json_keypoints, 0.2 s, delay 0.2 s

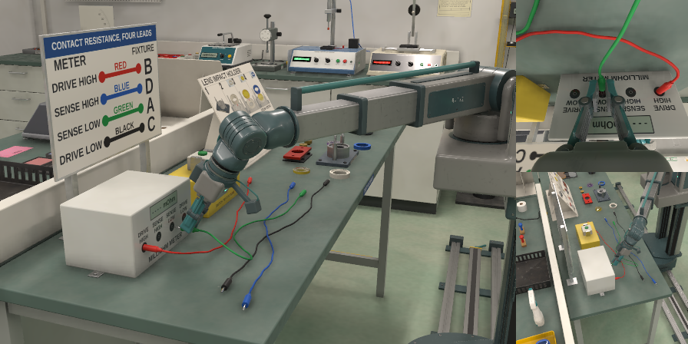R 598 636 65, 51 -1 -86, 1 100 0, 11. Base. Camera 81 1657 530, 33 -90 -30, -94 -34 0
{"arm": {"points": [536.3, 636.7, 167.6, 597.7, 620.3, 64.6, 598.0, 650.9, 64.5]}, "base": [0.0, 0.0, 0.000]}

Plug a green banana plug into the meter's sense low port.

{"arm": {"points": [548.6, 636.5, 167.5, 610.1, 625.5, 64.6, 610.3, 645.5, 64.5]}, "base": [0.0, -0.1, 0.000]}
